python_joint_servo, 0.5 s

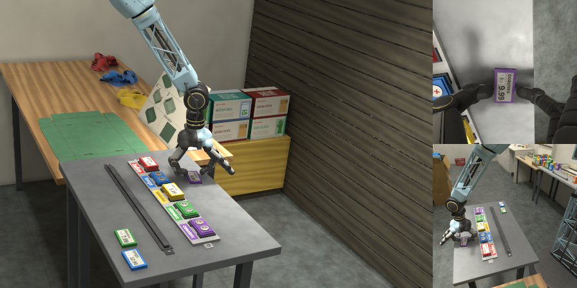R joints 9 84 -19 65 35 33 -14, 809 -275 18, 4 -2 -100, 89 -45 5, 41, tips 0 -33 158, 30 125 157, 0 31 160, -30 125 157. Torso joints 879. Camera -317 -1491 846, 65 65 -39, 73 -68 10
arm.servo_j([0.165, 1.471, -0.329, 1.137, 0.604, 0.574, -0.244])
arm.gripper.move(0.041)
arm.move_thumb(0.000, -0.033, 0.158)
arm.move_index(0.030, 0.125, 0.157)
arm.move_middle(0.000, 0.031, 0.160)
arm.move_ring(-0.030, 0.125, 0.157)
torso.move(0.879)

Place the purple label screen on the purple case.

arm.servo_j([0.167, 1.483, -0.328, 1.124, 0.604, 0.571, -0.242])
arm.gripper.move(0.031)
arm.move_thumb(0.000, -0.030, 0.158)
arm.move_middle(0.000, 0.027, 0.160)
arm.move_ring(-0.030, 0.124, 0.157)
